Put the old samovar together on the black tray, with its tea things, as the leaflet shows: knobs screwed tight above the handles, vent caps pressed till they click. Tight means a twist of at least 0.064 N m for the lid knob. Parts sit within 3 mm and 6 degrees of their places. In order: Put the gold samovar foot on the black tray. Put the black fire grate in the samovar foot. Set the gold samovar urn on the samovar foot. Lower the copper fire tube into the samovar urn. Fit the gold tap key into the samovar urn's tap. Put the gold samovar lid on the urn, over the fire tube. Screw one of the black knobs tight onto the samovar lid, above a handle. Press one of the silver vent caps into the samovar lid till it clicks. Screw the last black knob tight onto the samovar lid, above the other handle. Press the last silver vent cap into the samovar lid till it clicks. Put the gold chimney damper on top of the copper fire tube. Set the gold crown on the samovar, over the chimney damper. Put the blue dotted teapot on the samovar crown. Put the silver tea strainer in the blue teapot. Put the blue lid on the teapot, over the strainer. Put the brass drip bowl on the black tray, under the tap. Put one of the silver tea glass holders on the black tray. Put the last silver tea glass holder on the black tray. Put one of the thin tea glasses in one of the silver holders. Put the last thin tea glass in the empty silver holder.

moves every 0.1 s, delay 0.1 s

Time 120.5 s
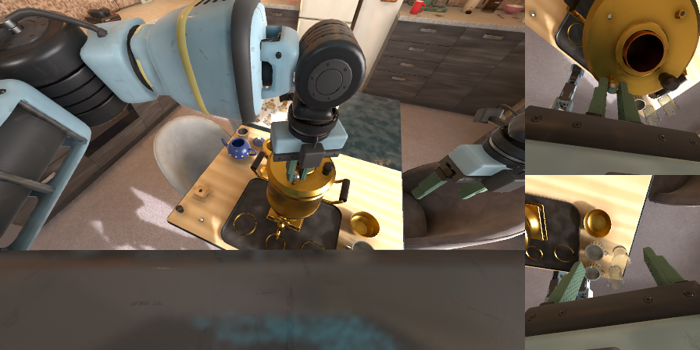C554 R594581298500600500600500502088e645536241 L517575303499600501599501511016e440523305 E500554

L499509500
L500509500
L500507500
L500505500
hold
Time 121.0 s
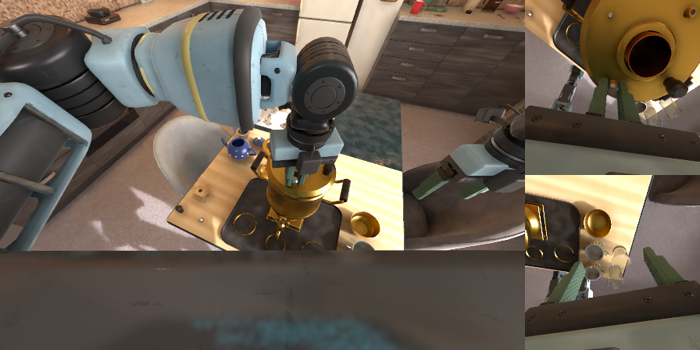C554 R594581298500600500600500502088e645536241 L516579303499600501599501511016e439524305 E500554

L500501500
hold
hold
L500503500
L500504500
L500506500
L500507500
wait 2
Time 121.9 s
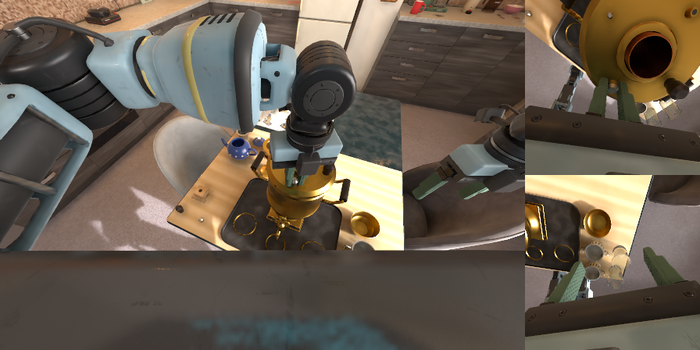C554 R594581298500600500600500502088e645536241 L517579303499600501599500511016e439525305 E500554

L500504500
L500502500
L500499500
L500497500
hold
L500497500
hold
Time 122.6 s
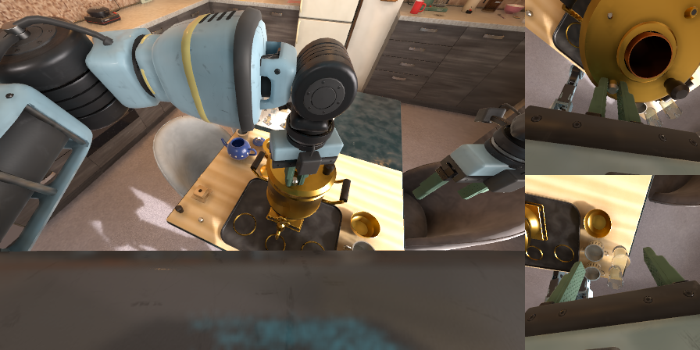C554 R594581298500600500600500502088e645536241 L516579303499600500599501511016e439524305 E500554

hold
L500501499
L500502499500500500515
L500502500500500500512
hold
